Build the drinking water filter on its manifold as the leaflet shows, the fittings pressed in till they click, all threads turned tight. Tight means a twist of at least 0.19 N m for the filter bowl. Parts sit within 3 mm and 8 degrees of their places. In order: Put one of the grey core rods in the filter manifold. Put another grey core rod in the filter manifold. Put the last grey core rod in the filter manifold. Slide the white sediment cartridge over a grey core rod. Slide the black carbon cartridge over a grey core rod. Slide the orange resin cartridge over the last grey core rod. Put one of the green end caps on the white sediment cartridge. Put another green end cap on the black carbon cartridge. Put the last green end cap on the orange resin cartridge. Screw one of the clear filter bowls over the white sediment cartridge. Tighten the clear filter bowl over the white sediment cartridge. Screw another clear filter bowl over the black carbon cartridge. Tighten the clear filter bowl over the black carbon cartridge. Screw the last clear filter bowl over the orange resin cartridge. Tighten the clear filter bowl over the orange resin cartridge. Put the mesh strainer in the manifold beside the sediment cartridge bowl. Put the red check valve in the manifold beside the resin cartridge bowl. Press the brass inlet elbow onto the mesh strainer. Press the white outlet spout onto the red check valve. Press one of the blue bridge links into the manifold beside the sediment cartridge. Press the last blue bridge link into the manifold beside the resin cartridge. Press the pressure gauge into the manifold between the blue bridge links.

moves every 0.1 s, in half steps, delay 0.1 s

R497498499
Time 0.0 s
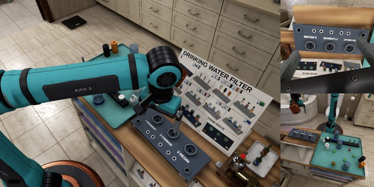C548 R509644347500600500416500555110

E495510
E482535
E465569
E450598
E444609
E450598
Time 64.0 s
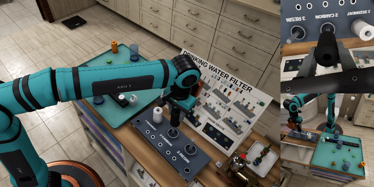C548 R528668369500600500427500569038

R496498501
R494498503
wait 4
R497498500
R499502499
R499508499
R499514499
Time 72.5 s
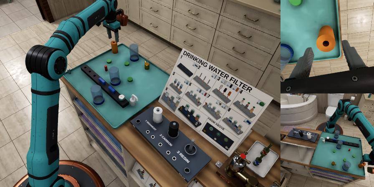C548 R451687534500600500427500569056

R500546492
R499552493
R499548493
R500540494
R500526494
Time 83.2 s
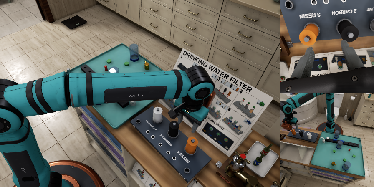C548 R536672363500600499427501569053

R421522629
R420528631
R421530632
R421532632
R421532632
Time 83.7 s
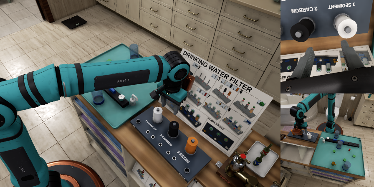C548 R522677387500600499427501569053

R421532632
R421532632
R421530632503500500500
R421532632
R421532632
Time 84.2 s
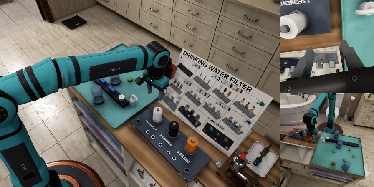C548 R508683412500600499427501569053

R421532632
R421532632
R421532632
R421534632
R422534634
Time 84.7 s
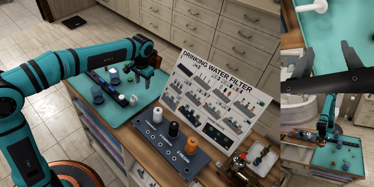C548 R494689436500600499427501569053

R423538631
R427544624
R433548613
R448548588
R463544560
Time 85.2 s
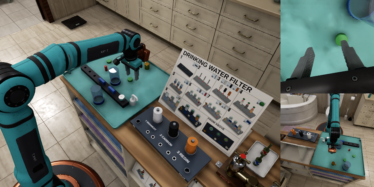C548 R481697459500600500427501569053

R481530532
hold
hold
hold
hold
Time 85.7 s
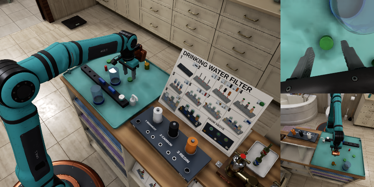C548 R477702465500600500427500569053

hold
R499498499
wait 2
R500514497500500500493
R500528497
R500536494
R500534494
R499522496
hold
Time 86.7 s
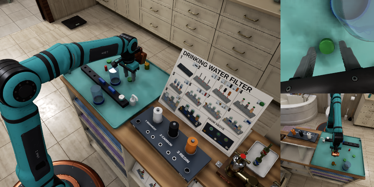C548 R478707465500600500427500569046

hold
hold
hold
R499498499500500500460
R499498499500500500460
R499498499500500500462
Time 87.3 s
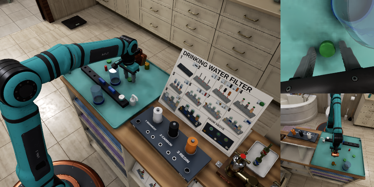C548 R477709464500600500427500569038

hold
R500494497
R502478493
R506456483
R518436458
R532426426
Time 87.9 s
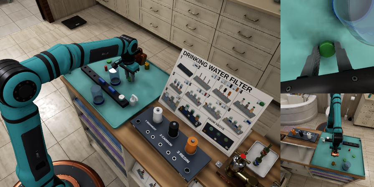C548 R478707464500600500427500569029

R544426398
R553430378
R558434369
R559438365
R561440363
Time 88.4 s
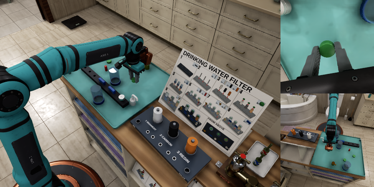C548 R486694447500600501427499569029

R562442362
R561442360
R561444360
R561442360
R562446362
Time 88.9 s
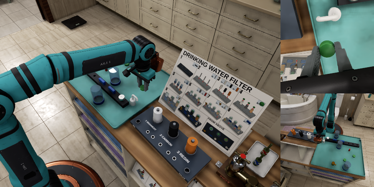C548 R497683422500600501427499569029

R561450363
R558456366
R551472383
R540490405
R526514437
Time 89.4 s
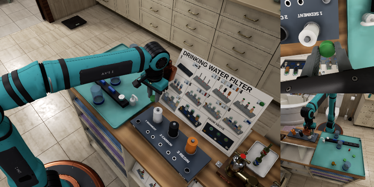C548 R508675397500600501427499569029

R514528465
R505526485
R500516494
hold
hold
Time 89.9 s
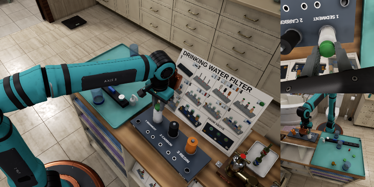C548 R512678389500600500427500569029

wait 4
R497498500
hold
R496498501
hold
hold
R497498500
R497500500
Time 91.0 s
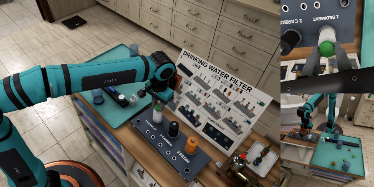C548 R512679389500600500427500569029

R497502500
R497506500
R497508500
R497510500
R497510500
R497510500
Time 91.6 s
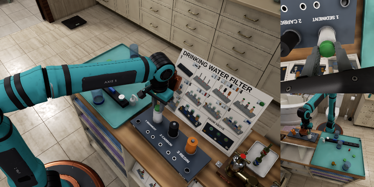C548 R512680389500600500427500569029

R499510499
R499510499
R499508499
hold
R497502500
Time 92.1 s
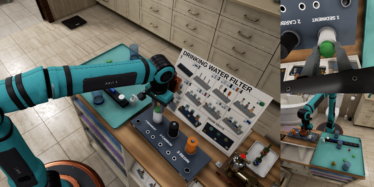C548 R512682389500600500427500569029

hold
hold
R497498500
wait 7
R497498500500500500517
hold
hold
hold
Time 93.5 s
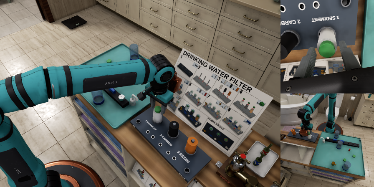C548 R512683389500600500427500569046

R497492500
R497476500
R494458505
R489452527500498500500
R480458555
R469476592500496500500
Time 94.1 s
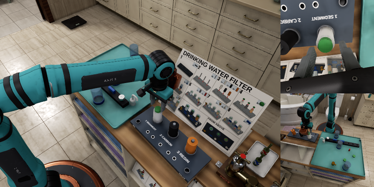C548 R511677391500600500427500568046

R459494620500496500500
R452506640501494499500
R448516648501494499500
R444520650501494499500
R441524651500494500500
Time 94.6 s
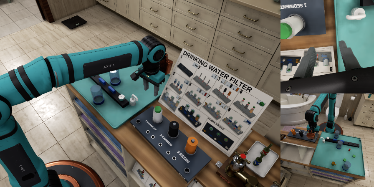C548 R504677414500600500425501566046

R439526649501494502500
R435526648501494502500
R431526645503494500500
R426526642
R421526640503494500500
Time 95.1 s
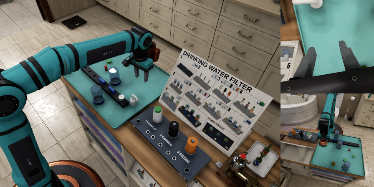C548 R493682441500600499422501563046

R417526639
R414526636501494502500
R410526635500494500500
R407526631
R402526628502494499500
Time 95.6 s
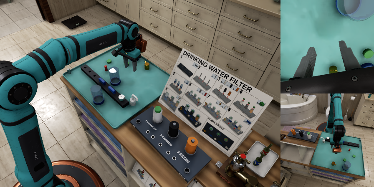C548 R478688467500600499420501560046

R398526624503494500500
R394526622503494500500
R391528619501494502500
R391532615501494502500
R396536610
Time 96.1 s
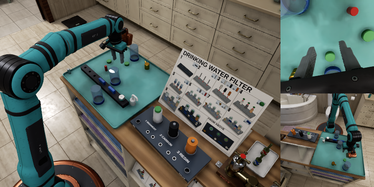C548 R459693490501600499418501557046

R404542601501496502500
R425544578501496502500
R448542555
R471530529
hold
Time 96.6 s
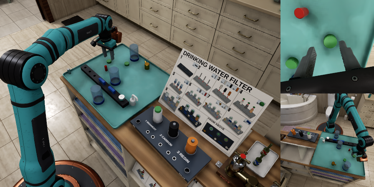C548 R444701506500600499417501555046

hold
hold
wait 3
R502498496
hold
hold
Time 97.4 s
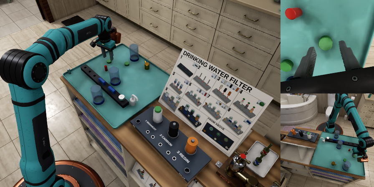C548 R443702507500600500416500555046

R502496496
hold
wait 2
R501500497
R501512497
R499526496
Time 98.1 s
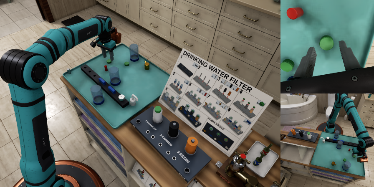C548 R443703507500600500416500555046

R501534494
R501534494
hold
R501512497
hold
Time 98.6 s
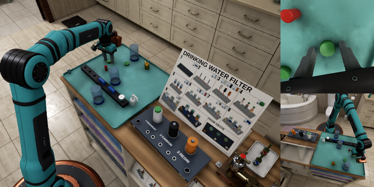C548 R443708506500600500416500555046

hold
hold
R501498497502500499460
R501498497502500499460
R501496497500500500464
R501496497500500500500
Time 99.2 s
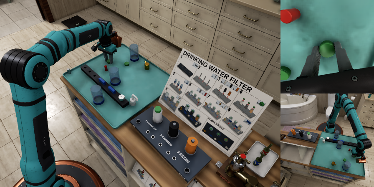C548 R443709506500600500416500555029

R501492497500498500500
R501468497500492500500
R504436492500484500500
R516404480500472500500
R532386464500460500500
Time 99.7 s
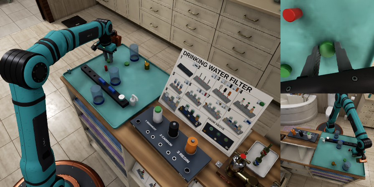C548 R443706506500600500415500552029

R551388441500452500500
R569400420500448500500
R585424403500446500500
R596442393500446500500
R602462385500444500500
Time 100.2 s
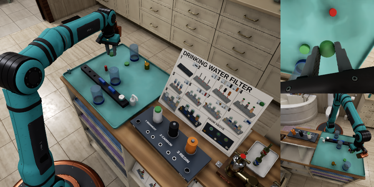C548 R453687496500600500403500526029

R601472382500444500500
R602480379500444498500
R598480377498444498500
R597482374498444498500
R595482373498444500500
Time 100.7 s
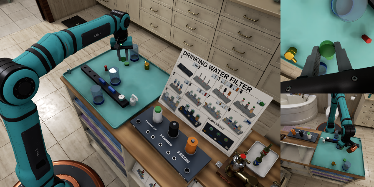C548 R471682475500600501400500490029

R593482372500444500500
R590484370500444500500
R585484368498444499500
R583482365498444499500
R581482364498444499500
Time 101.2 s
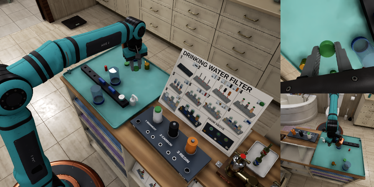C548 R489679451500600501410500455029

R579482363498446499500
R575482360498446499500
R573484361498446499500
R570482357499444499500
R567482358499444499500
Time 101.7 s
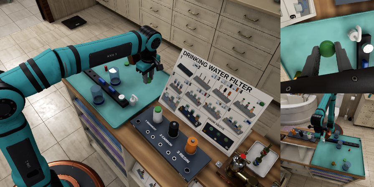C548 R504676426500600501432500427029

R564484356499444498500
R561484356499444498500
R558484354499444498500
R556484352497444499500
R554488353497444499500
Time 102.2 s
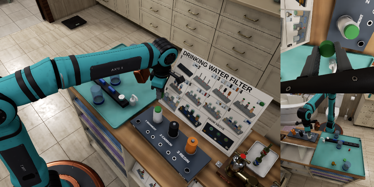C548 R516673400500600501462501407029

R554494354497446499500
R547506371498452499500
R539518394498460498500
R525532429498472500500
R512538459498482500500
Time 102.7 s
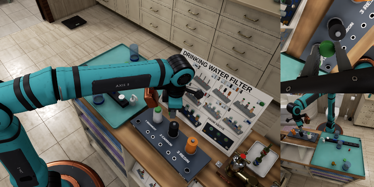C548 R526673375500600501495501400029

R504532482
hold
hold
hold
hold
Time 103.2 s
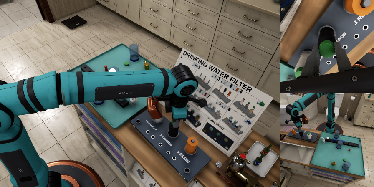C548 R528679369500600500503500400029

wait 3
R496498502
hold
hold
R496498500
R496498500
R494502500
R496504500
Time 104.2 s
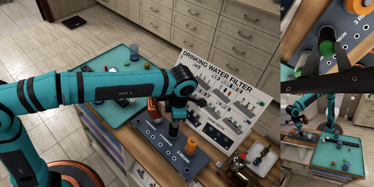C548 R528679370500600500503500400029

R496508500
R498508500
R498510500
R498510500
R496510500
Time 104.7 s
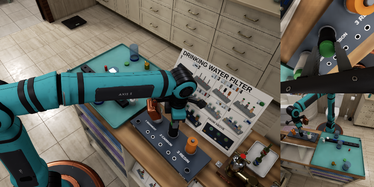C548 R527681370500600500503500400029

R496510500
R496508498
hold
hold
hold
R498498500
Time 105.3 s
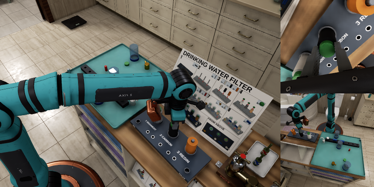C548 R527682370500600500503500400029

hold
hold
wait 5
R498498500500500500517
hold
hold
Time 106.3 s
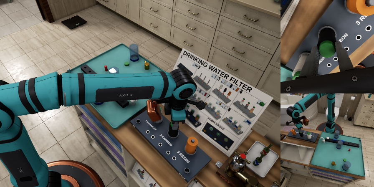C548 R527683370500600500503500400043

hold
R496490498
R496472500
R494452504500498498500
R489440520500496498500
R481440541500494498500
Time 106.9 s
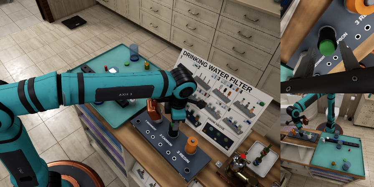C548 R527680370500600500503500400046

R465456573500492500500
R454474602500490500500
R443494625500488500500
R439508636502486500500
R437518639502486500500
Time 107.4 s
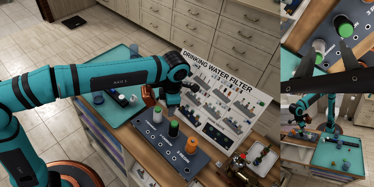C548 R522673383500600499508499400046

R436524640502486500500
R436526640502486500500
R437528641502488500500
R436528640502488500500
R436528641502488500500
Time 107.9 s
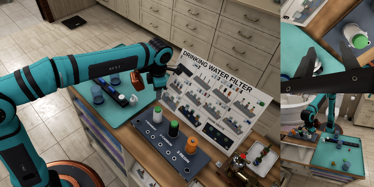C548 R511677409501600500517500401046

R436528641502486500500
R435530642502486500500
R437530642500486500500
R436530641500486500500
R437528641502486500500
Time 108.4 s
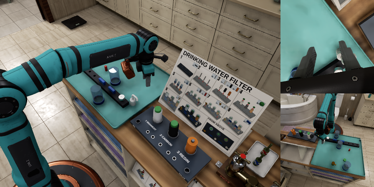C548 R499683435501600500525500403046

R437528640502486501500
R438528640502486501500
R437530642502488501500
R438530642502486501500
R438532641502488501500
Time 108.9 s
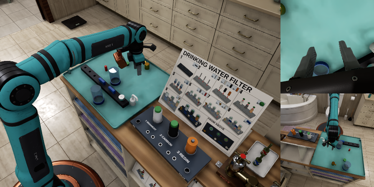C548 R488688461501600500533499406046

R438532639502486501500
R438534637502486501500
R440540631502488501500
R445544618502488501500
R458546593500490500500
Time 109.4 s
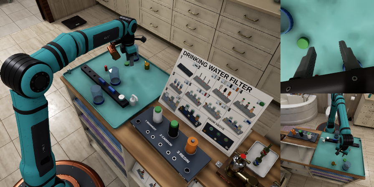C548 R477694487501600500541500409046

R471542564
R484530534
R493516514502498501500
hold
hold
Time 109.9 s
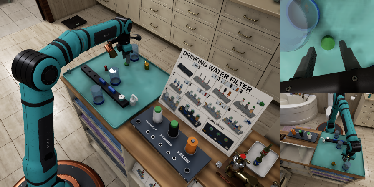C548 R471702500501600500545499411046

hold
hold
hold
R501498498
R502498496
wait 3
